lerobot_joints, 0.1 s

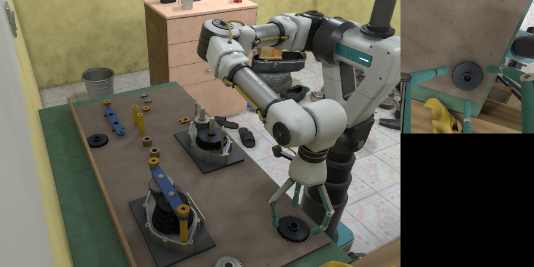R joints 101 -1 -99 87 -82 81 101, 408 192 904, 0 0 -100, -97 24 0, 92, tips 0 -52 199, 45 26 199, -45 26 200. Torso joints 315. Base. Camera 912 560 1563, -42 -70 -57, -86 51 1
{"j1.pos": 101.0, "j2.pos": -1.4, "j3.pos": -99.3, "j4.pos": 86.9, "j5.pos": -82.3, "j6.pos": 81.0, "j7.pos": 101.0, "grip.pos": 52, "thumb_x.pos": 0.0, "thumb_y.pos": -52.4, "thumb_z.pos": 199.5, "index_x.pos": 45.4, "index_y.pos": 26.3, "index_z.pos": 199.4, "middle_x.pos": -44.6, "middle_y.pos": 25.9, "middle_z.pos": 199.8, "t1.pos": 315.3, "forward.pos": 0.0, "left.pos": 0.0, "turn_left.pos": 0.0}

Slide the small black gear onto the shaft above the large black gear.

{"j1.pos": 100.5, "j2.pos": -1.5, "j3.pos": -99.7, "j4.pos": 86.7, "j5.pos": -82.7, "j6.pos": 80.6, "j7.pos": 100.9, "grip.pos": 52, "thumb_x.pos": 0.0, "thumb_y.pos": -52.0, "thumb_z.pos": 199.5, "index_x.pos": 45.7, "index_y.pos": 26.5, "index_z.pos": 199.4, "middle_x.pos": -45.0, "middle_y.pos": 26.0, "middle_z.pos": 199.8, "t1.pos": 315.3, "forward.pos": 0.0, "left.pos": 0.0, "turn_left.pos": 0.0}
